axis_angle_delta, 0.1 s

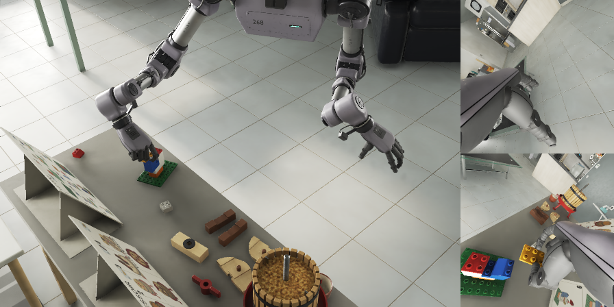R 445 -349 136, 0 -3 -100, 34 94 -3, 15, tips 15 26 108, 23 67 109, 5 45 64, -12 42 58, -28 39 52. L 203 379 111, -18 7 -98, -23 -97 -3, 96, tips 15 12 123, 26 -105 124, 5 -106 125, -16 -106 122, -40 -102 103. Base. Camera 1498 397 1212, -70 -29 -65, -34 94 -5

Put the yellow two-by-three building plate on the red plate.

right position: -5.4 -0.9 -0.5; rotation: 0.20 0.15 0.97 4.1; gripper: 0.0; thumb: 0.0 0.2 -0.1; index: 0.0 -0.2 -0.1; middle: 0.0 0.0 0.0; ring: 0.0 0.0 0.0; little: 0.0 -0.1 0.1
left position: 0.0 0.0 0.0; rotation: 0.98 -0.14 -0.15 0.1
base: 0.0 0.0 0.0
